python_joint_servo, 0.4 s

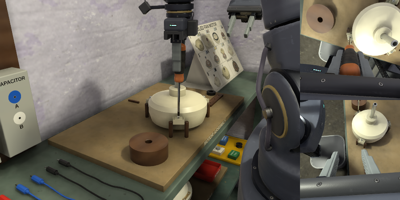R joints 72 9 37 97 15 89 -127, 330 -342 277, 1 70 -71, 100 0 1, 46. L joints -54 34 -18 95 -7 65 56, 386 -34 231, 0 0 -100, 25 -97 0, 29. Torso joints 543. Base. Camera 60 577 405, 53 -77 -37, -83 -56 -3
right.servo_j([1.251, 0.164, 0.638, 1.694, 0.254, 1.561, -2.217])
right.gripper.move(0.046)
left.servo_j([-0.936, 0.600, -0.309, 1.657, -0.116, 1.129, 0.975])
left.gripper.move(0.029)
torso.move(0.543)
base.move(0.000, 0.000, 0.000)

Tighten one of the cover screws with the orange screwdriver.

right.servo_j([1.251, 0.164, 0.638, 1.693, 0.254, 1.562, -2.216])
left.servo_j([-0.774, 0.586, -0.083, 1.664, -0.241, 1.132, 0.166])
left.gripper.move(0.000)
